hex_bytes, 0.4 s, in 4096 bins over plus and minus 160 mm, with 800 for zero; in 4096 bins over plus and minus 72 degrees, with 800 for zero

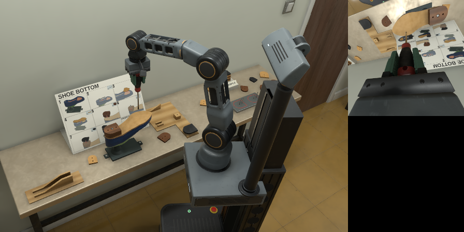R -90 909 1237, 3 100 -5, -88 0 -47, 32. Base. Camera 1293, 5 67 74, 100 -7 0

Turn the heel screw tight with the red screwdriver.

92BCEF89780A7AA5CCFFF800800800
